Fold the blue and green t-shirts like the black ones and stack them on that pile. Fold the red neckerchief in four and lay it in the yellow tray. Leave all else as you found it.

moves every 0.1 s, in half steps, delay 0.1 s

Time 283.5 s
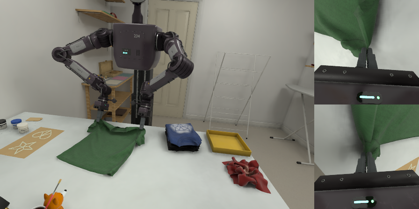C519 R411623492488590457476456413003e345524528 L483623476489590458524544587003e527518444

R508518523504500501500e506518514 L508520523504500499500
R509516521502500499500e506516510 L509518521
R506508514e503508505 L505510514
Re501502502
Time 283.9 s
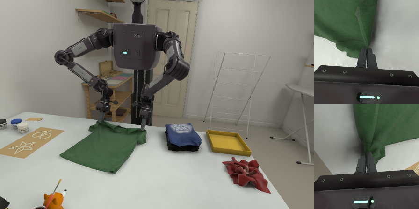C519 R412627497489591459476458413003e347528530 L485627480489591459524542588003e524521445

hold
hold
R501500502
hold
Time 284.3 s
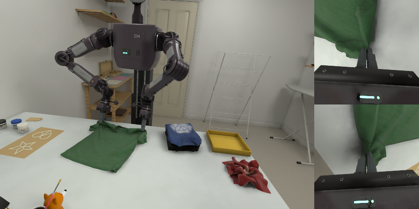C519 R412627497489590459476457413003e347528530 L484627480489591459524542588003e524521445

L504500501
hold
hold
hold
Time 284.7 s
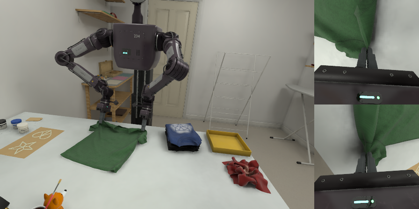C519 R412627497489591459476458413003e347528530 L485627480489591459524542588003e524521445

hold
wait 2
R501498502500500500532 L501498502500500500532
hold
hold
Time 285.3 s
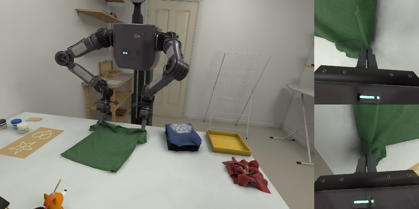C519 R412627497489591459476458413003e347527530 L485627480489591459524542588003e524521445

hold
hold
hold
hold
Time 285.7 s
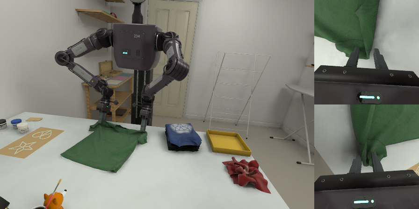C519 R412627497489591459476458413035e347527530 L485627480489591460524542588035e524521445

hold
hold
hold
hold
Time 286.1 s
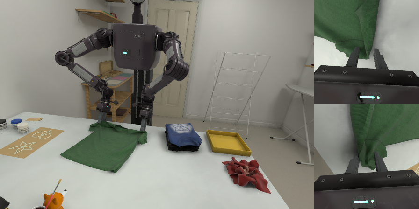C519 R412627497489591459476458413035e347527530 L485627480489591460524542588035e524521445

R505486512504500501500 L505486512502500501500
R507474521506500500500 L506472522506500500500
R509466519509500496500 L503464519511500497500
R511464511511500497500 L497464512511500497500e562506515
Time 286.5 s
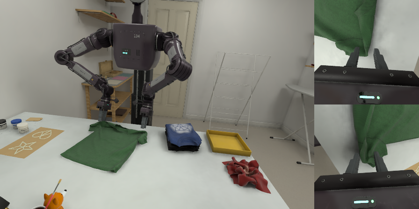C519 R413622500490593463476462411035e345525534 L485622483490593464524537590035e533521446

R515470500511500497500 L488470499511500497500e549510518
R520476489511500497500 L478476490509500496500e536520518
R519478484511500497500 L475480485509500498500e520518518
R518480480509500498500 L472482480509500498500
